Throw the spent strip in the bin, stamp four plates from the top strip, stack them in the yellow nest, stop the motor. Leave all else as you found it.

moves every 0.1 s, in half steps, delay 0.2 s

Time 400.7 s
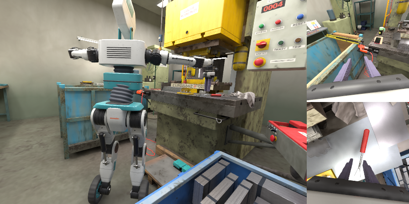C509 R629516559504600504514503401040e582461497 L402463642524550583596500472050e321446553

R427476560518468490500
R430476563518468490500
R432474561518470490500
R432472561519470488500
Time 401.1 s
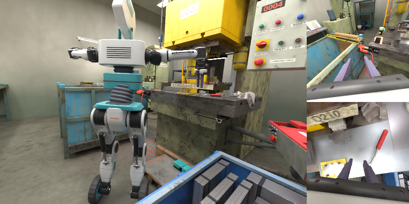C509 R614509571511598517536512408043e581447489 L402463642524550583596500472050e321446553

R432472561519468488500
R430474563516468488500
R430474563516470488503
R430472560518470490500
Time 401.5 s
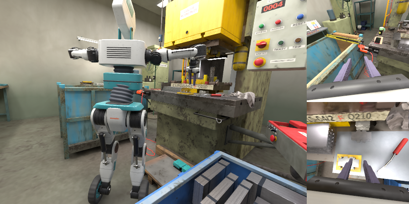C509 R599504584515593532558518421043e581445488 L402463642524550583596500472050e321446553

R429470561519468488500
R429472561518468487500
R429472561516470488500e497576551
R429472561516470488500e493562555
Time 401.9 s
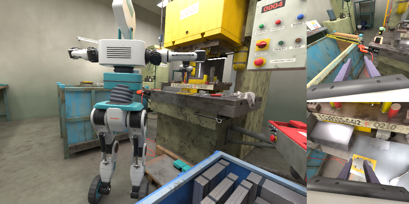C509 R584498597514587547577521439046e582454492 L402463642524550583596500472050e321446553

R427472560518470487500
R426472558518470487500
R426472558516470488503
R427472560516470488500
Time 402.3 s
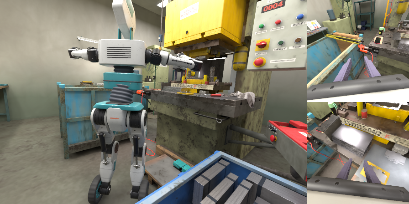C509 R568491611510579560590518461046e580468504 L402463642524550583596500472050e321446552

R427472560518468487500
R426472558518468487500
R425472557516470488504
R426472556516470488500
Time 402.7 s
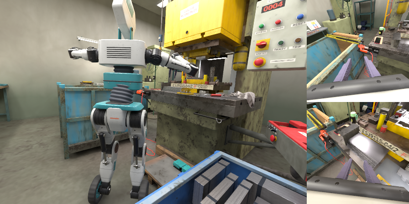C509 R552485624502571571598512485046e577475516 L402463642524550583596500472050e321446552

R432472553516472488500
R444478542513478491500
R462486529510484493500
R479492513
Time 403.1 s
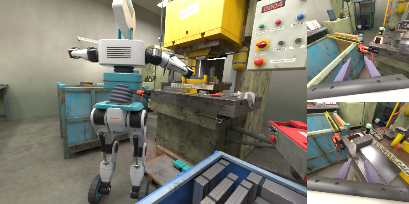C509 R536479636492562578600503508050e571479528 L402463642524550583596500472050e321446553

hold
hold
R500500500
hold
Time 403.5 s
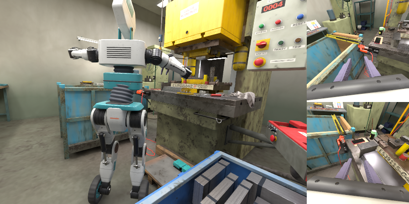C509 R531477640488559580599500515050e569479531 L402463642524550583596500472050e321446552

hold
hold
hold
hold
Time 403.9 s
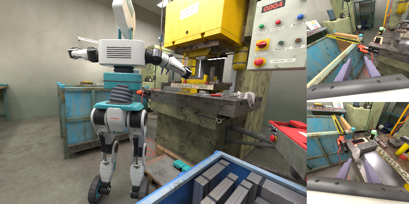C509 R531477640488559580599500515050e569479531 L402463642524550583596500472050e321446552

hold
hold
hold
hold
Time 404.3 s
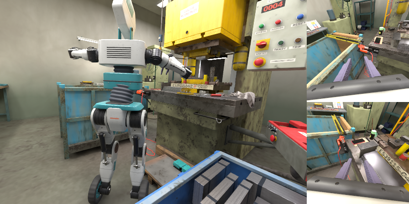C509 R531477640488559580599500515050e569479531 L402463642524550583596500472050e321446552

done
